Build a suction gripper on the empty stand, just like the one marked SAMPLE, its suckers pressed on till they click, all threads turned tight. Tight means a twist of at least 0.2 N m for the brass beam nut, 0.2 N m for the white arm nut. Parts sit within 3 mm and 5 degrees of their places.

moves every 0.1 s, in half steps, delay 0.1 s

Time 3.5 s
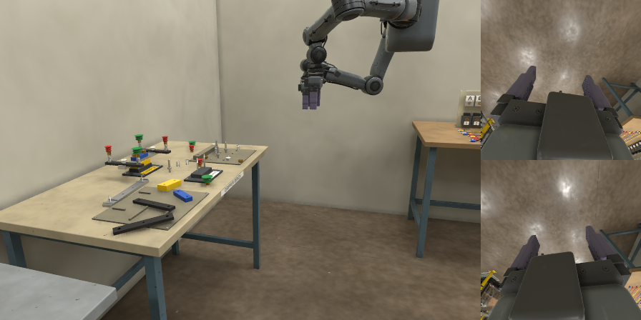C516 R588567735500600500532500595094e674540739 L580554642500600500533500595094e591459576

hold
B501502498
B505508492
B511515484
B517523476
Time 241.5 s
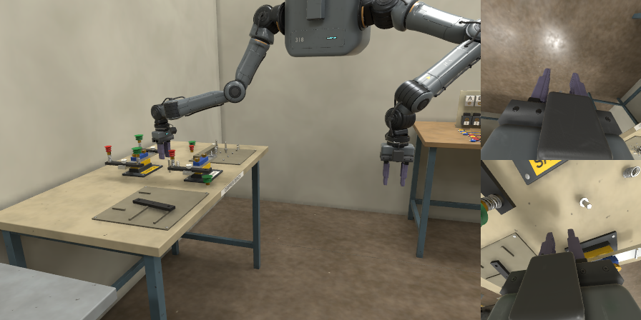C516 R408612664500600500554500584028e493537661 L624603531500600500404500529041e684491540

R499514562
R500514558
R499510548
R501506534
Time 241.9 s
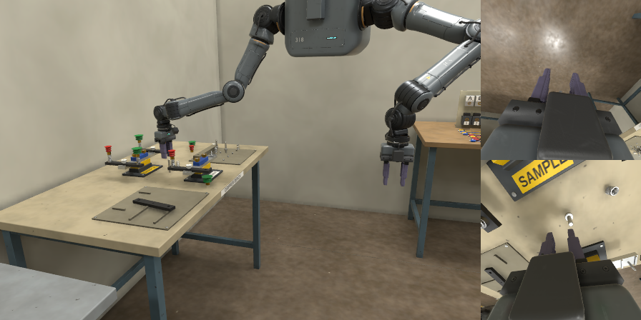C516 R408615677500600500554500584028e492537665 L624603531500600500404500529041e684491540

R500504522
R501502510
hold
R500500500
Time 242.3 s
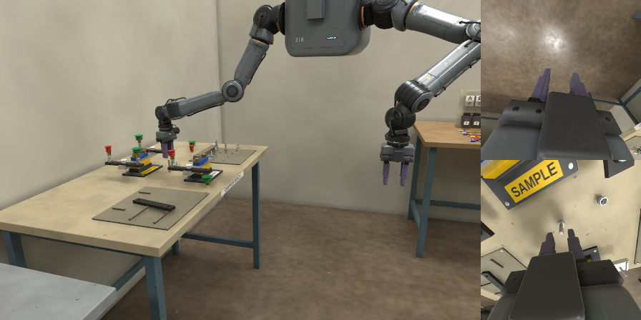C516 R408615681500600500554500584028e492537666 L624603531500600500404500529041e684491540

hold
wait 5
R498516503
R494532506
R495540504
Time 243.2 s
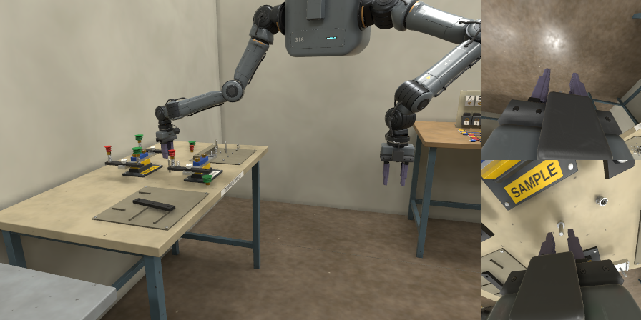C516 R408619681500600500554500584028e490535666 L624603531500600500404500529041e684491540

R497540501497500501500
R503532499
R500520500
R500510500
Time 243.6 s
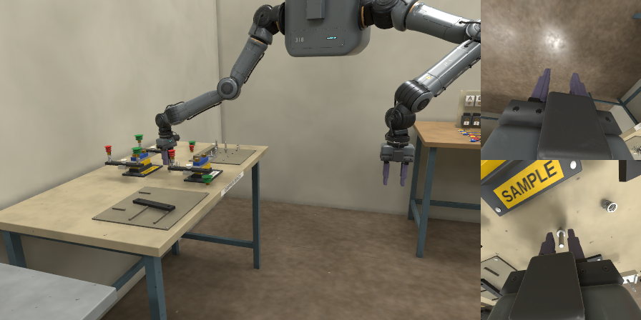C516 R408625681500600499554501584028e486533666 L624603531500600500404500529041e684491540

hold
hold
R500500500500500500472
hold
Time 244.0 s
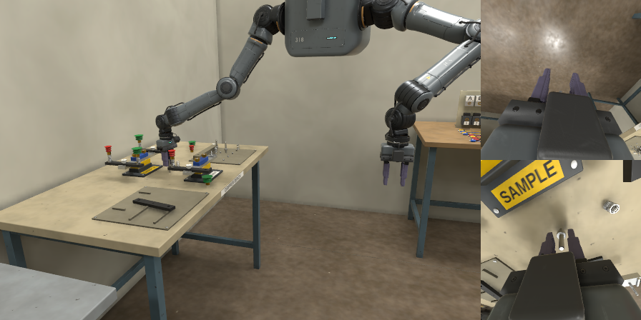C516 R407626681500600499554501584028e486533666 L624603531500600500404500529041e684491540

hold
hold
hold
hold
hold
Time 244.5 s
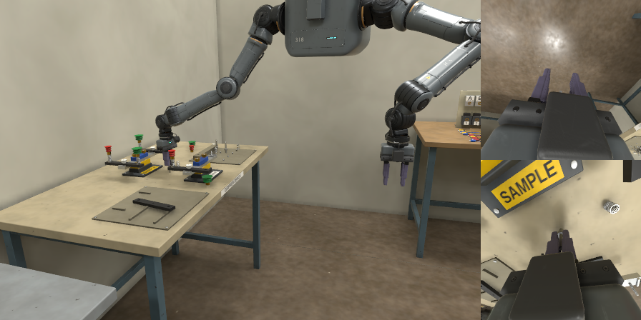C516 R407626681500600499554501584009e486533666 L624603531500600500404500529041e684491540

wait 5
R507484493
R518464483
R537454462
R553452446501500498500
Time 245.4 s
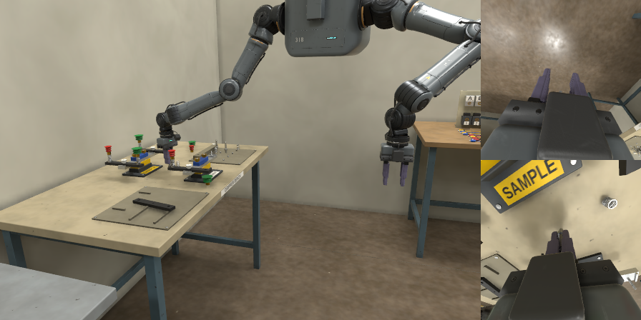C516 R410621679500600499554501584009e495538663 L624603531500600500404500529041e684491540

R562450436
R563450434
R562452433500502500500
R564456432
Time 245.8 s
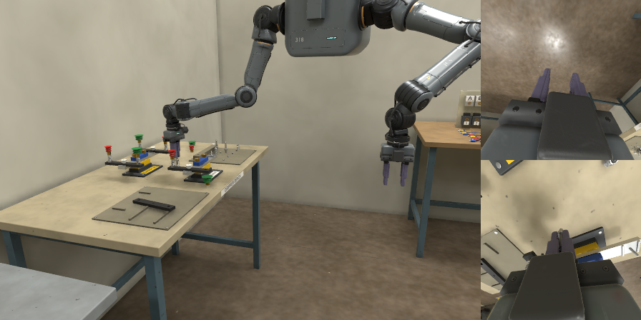C516 R423610665500600500555500584009e511544665 L624603531500600500404500529041e684491540

R569464429
R571474427
R572486425
R571494427
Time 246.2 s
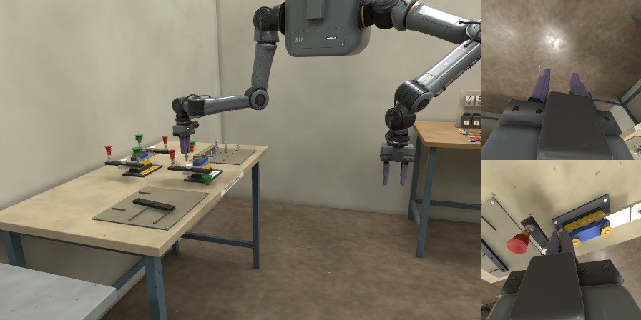C516 R438603649499600500555500583009e521546672 L624603531500600500404500529041e684491540

R569498429
R564500432
R555502443
R544502455498502499500
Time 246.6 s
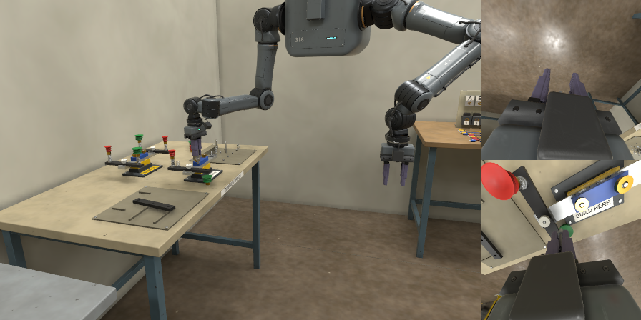C516 R453603633500600500555500583009e525546675 L624603531500600500404500529041e684491540

R531502468
R522500478
R509500489
hold
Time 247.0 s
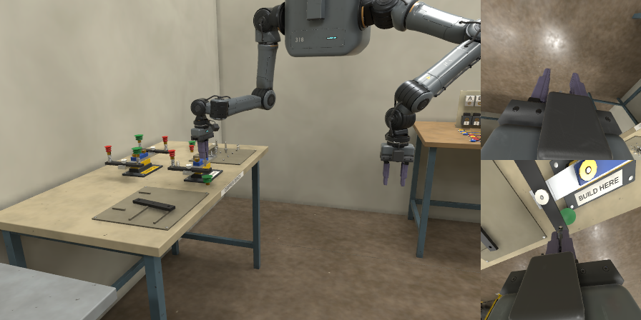C516 R459603627500600499556501583009e526546676 L624603531500600500404500529041e684491540

hold
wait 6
R500502500
R500506500501500498500
R498510499
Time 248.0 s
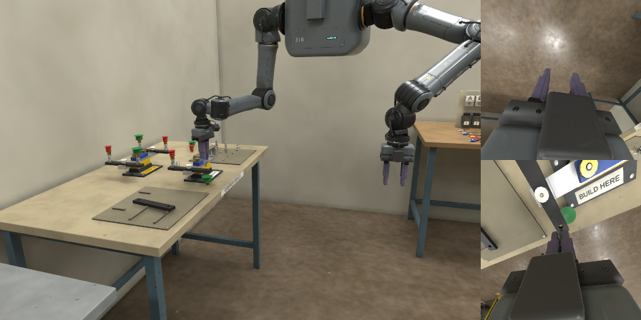C516 R459603627500600499556500583009e526547675 L624603531500600500404500529041e684491540

R497510501
R499512502
R500512500
R500510500
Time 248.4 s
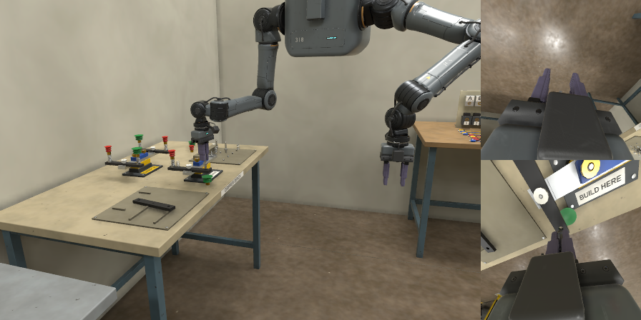C516 R459606627501600500556500583009e528547672 L624603531500600500404500529041e684491540

R500510500
R500510500
R500510500
R500510500
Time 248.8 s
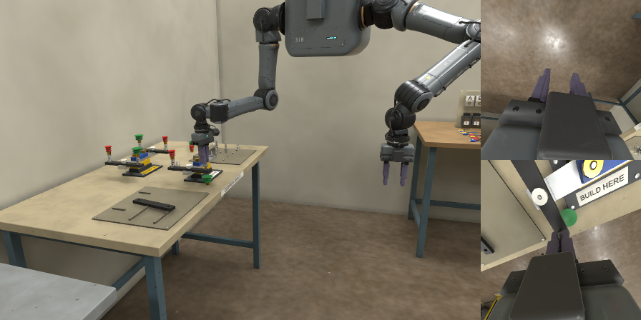C516 R458608627501600500556500583009e529547670 L624603531500600500404500529041e684491540

R501510498
R501510498
R500508500
R500504500
